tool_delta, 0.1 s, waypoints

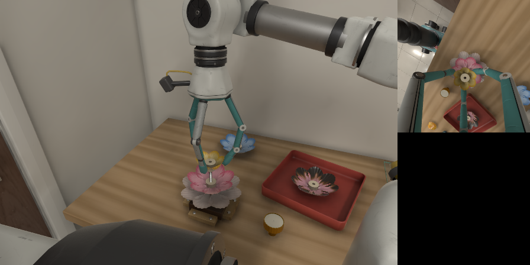R 8 357 467, -3 99 -12, 41 13 91, 50, tips 0 -31 199, 27 16 199, -27 16 199. Camera 487, -2 52 85, 100 4 0

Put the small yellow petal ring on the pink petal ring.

R500501508499501500497t500501500i498499499m502499500
